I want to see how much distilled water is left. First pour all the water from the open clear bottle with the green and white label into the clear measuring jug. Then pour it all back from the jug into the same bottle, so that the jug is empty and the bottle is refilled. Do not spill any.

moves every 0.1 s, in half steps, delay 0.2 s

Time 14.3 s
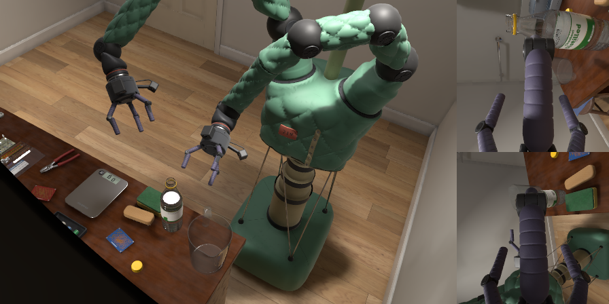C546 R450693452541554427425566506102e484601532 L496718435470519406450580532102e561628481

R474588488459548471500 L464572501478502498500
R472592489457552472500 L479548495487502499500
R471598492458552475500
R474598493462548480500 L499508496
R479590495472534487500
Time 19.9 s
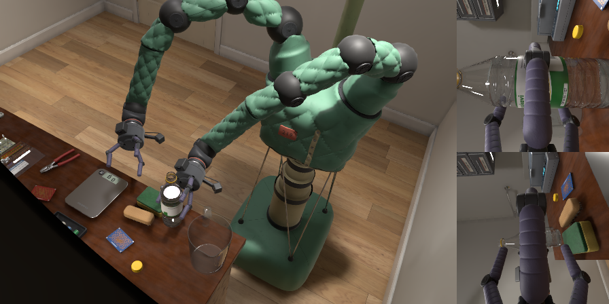C546 R441728448507509401450586504102e472645532 L479727415468501405453587517083e558664475

L541374484492486479500
L566384477492482473500
L588398466491480471500
L606420459492480469500
L620440454492480469500
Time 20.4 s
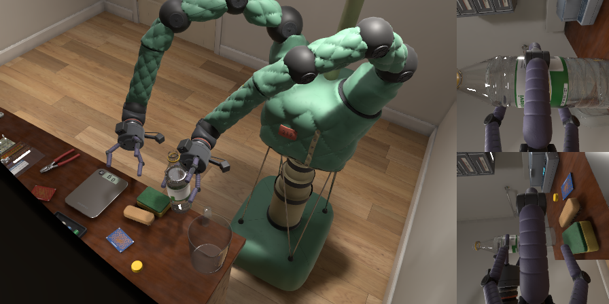C546 R441728449507508401450586504102e472645532 L487703412476501403465593509083e562638472

L628460453493480466500
L631480452493478466500
L633500451495478465500
L631520452496478467500
L624542455498480467500
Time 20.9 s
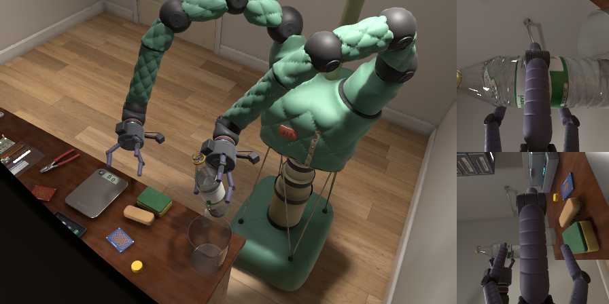C546 R441728449507509401450586504102e472645532 L508696404487501401484599503083e570627466

L616562457498480467500
L600582464500480466500
L585598471500480466500
L565608479500480468500
L546608487501482470500
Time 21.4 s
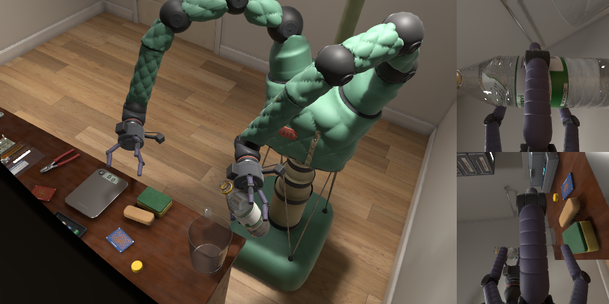C546 R441728448507509401450586504102e472645532 L531707395501500400507600500083e576630456

L529586493501488476500
L516560498502492484500
L511530500
hold
hold
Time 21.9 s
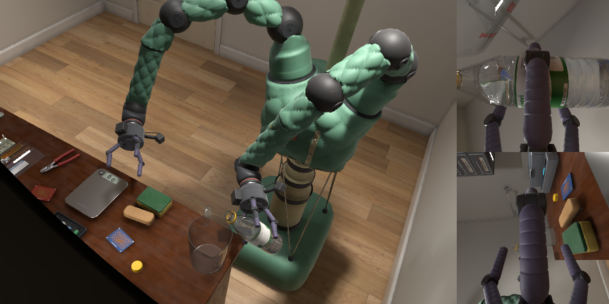C546 R441728448507509401450586504102e472645532 L538725392511500401525597502083e574648452

hold
hold
L503492501500500494500
L503488503501500487500
L505480502503500473500
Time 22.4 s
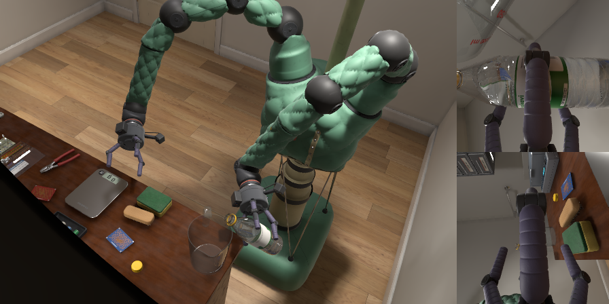C546 R441728448507509401450586504102e472645532 L538727392511500401526597503083e574649452

L508474503503500464500
L509468501505500457500
L509468501505500457500
L509472501504500460500
L509476501504500466500
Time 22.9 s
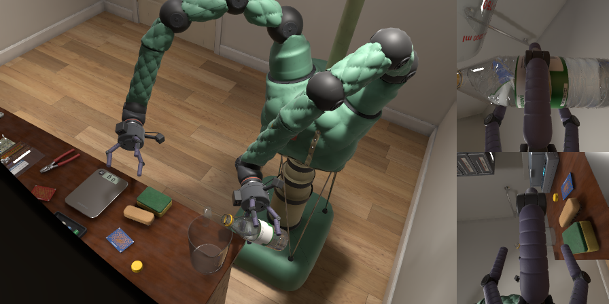C546 R441728449507509401450586504102e472645532 L539723392511500401548588505083e574645451

L509480501502500471500
L507482502501498476500
L507486502501498480500
L505488502502500482500
L505488502502500484500
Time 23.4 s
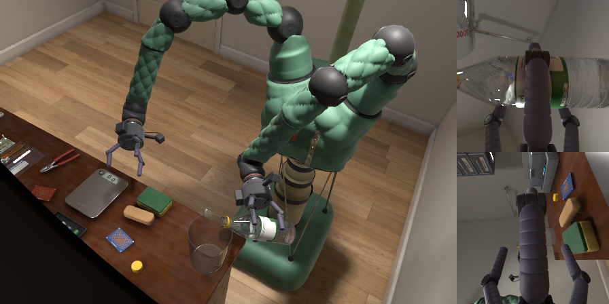C546 R441728448507509401450586504102e472645532 L540719392512500401564576507083e575642451

L505488502503500486500
L504486500501500487500
L504486500501500487500
L504484500501500487500
L504484500501500487500
